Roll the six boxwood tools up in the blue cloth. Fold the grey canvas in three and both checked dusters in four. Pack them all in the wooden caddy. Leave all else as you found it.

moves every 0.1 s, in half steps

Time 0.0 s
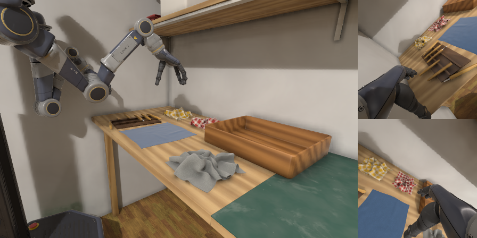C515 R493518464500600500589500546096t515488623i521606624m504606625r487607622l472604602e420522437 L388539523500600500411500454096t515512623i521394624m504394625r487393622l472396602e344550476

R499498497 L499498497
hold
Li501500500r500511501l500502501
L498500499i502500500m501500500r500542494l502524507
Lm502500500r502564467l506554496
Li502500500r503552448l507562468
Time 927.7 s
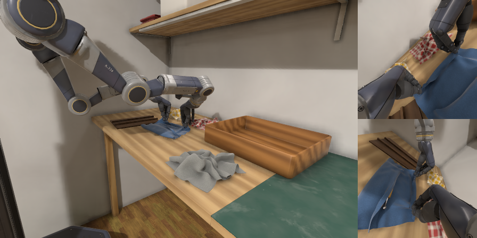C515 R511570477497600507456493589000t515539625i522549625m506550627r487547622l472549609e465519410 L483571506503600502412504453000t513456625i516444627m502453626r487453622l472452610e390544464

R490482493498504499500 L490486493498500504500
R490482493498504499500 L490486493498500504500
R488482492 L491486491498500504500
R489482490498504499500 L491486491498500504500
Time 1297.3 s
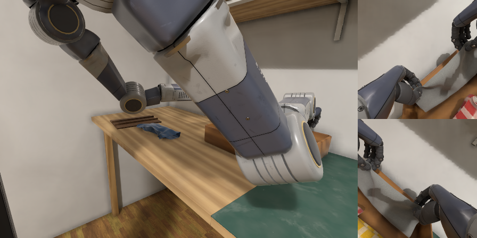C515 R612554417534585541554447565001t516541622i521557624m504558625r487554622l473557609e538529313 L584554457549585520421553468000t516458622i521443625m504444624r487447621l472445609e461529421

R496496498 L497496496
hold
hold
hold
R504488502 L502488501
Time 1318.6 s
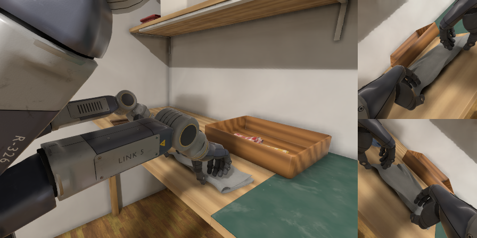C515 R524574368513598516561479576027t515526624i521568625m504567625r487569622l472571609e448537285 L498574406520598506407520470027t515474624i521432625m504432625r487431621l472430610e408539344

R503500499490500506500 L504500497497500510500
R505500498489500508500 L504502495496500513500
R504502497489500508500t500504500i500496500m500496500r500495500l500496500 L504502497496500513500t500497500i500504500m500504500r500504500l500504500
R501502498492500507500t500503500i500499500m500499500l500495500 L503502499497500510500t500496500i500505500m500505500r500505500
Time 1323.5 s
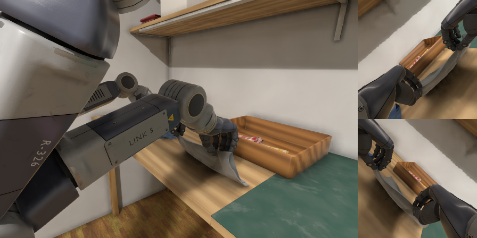C515 R529556371519595524559470575000t516542621i521557624m504558624r487555622l472556609e454541287 L504556409529595509409530471000t516459622i521446624m504446624r487449622l473447609e411542350

R520458514511500492500 L520458514503500488500
R521456512511500492500 L520456514503500488500
R520454514511500492500 L517454515503500488500
R520454514511500492500 L517454515504500487500
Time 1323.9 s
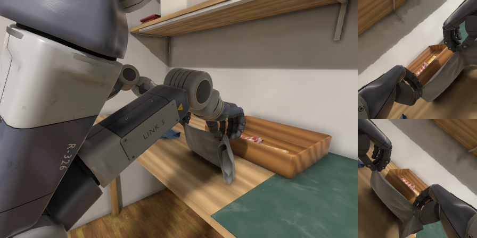C515 R534547375524592530557462572000t516542621i521557624m504558624r487555622l472556609e460544289 L508548412536593512412538472000t516459622i521446624m504446624r487449622l473447609e414545356

R520452514510500494500 L519452516504500487500
R520450514510498494500 L520450514503500488500
R520450514511498492500 L520450514503498488500
R519448511508500493500 L518450513503498488500
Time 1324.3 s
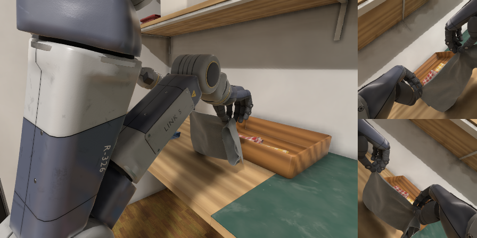C515 R539535379529588538554452569000t516542621i521557624m504558624r487555622l472556609e472548290 L514535416545588515416548473000t516459622i521446624m504446624r487449622l473447609e418548365

R515446510507500495500 L513448511503500490500
R514446509507498495500 L510446507504500491500
R512444508507498495500 L508442506503498493500
R510442507507498495500 L508440506502498492500
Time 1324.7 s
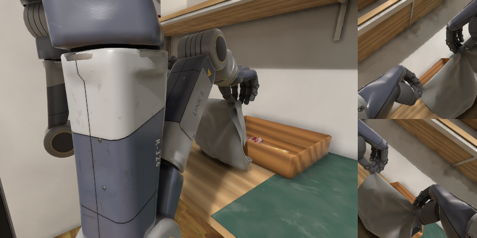C515 R543525381532585542552447567000t516542621i521557624m504558624r487555622l472556609e491550291 L516525418550585517419553473000t516459622i521446624m504446624r487449622l473447609e423550377

R510444507506498496500 L509444504502498492500
R508448506504498495500e595484511 L507448503503498495500
R506456505504498495500 L505456504502500496500
R505466503 L503466504502500496500
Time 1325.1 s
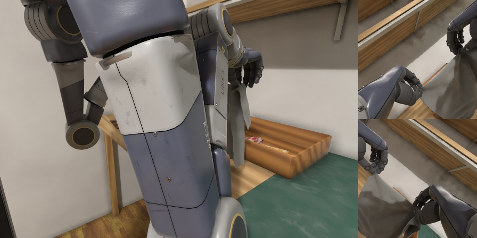C515 R545513383534582546549443566000t516542621i521557624m504558624r487555622l472556609e510548294 L518513419554582519422557473000t516459622i521446624m504446624r487449622l473447609e429550390

R500480500503500499500 L500482500
hold
hold
L498498499
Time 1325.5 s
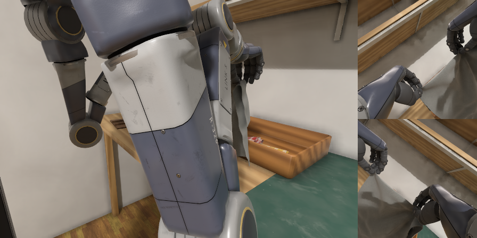C515 R545511383535582546549442565000t516542621i521557624m504558624r487555622l472556609e513547295 L518511419554582519423557473000t516459622i521446624m504446624r487449622l473447609e430549392

hold
hold
hold
hold
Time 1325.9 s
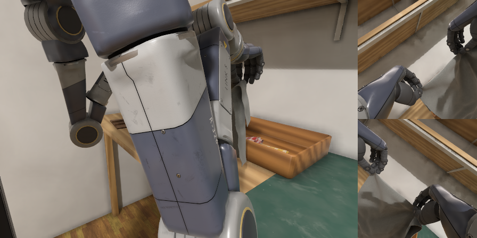C515 R545511383535582546549442565000t516542621i521557624m504558624r487555622l472556609e513547295 L519511420554582519423557473000t516459622i521446624m504446624r487449622l473447609e430549393

hold
hold
hold
hold
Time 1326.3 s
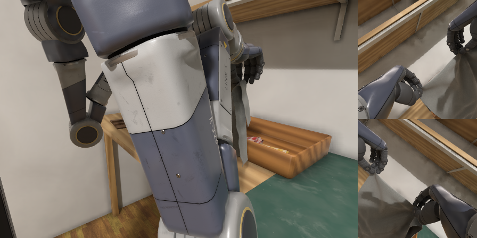C515 R545511383535582546549442565000t516542621i521557624m504558624r487555622l472556609e513547295 L519511420554582519423557473000t516459622i521446624m504446624r487449622l473447609e430549393

hold
hold
hold
hold
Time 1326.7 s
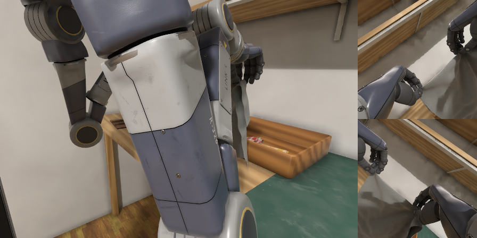C515 R545511383535582546549442565000t516542621i521557624m504558624r487555622l472556609e513547295 L519511419554582519423557473000t516459622i521446624m504446624r487449622l473447609e430549393

hold
hold
hold
R504496502496496503500 L504496502498500504500
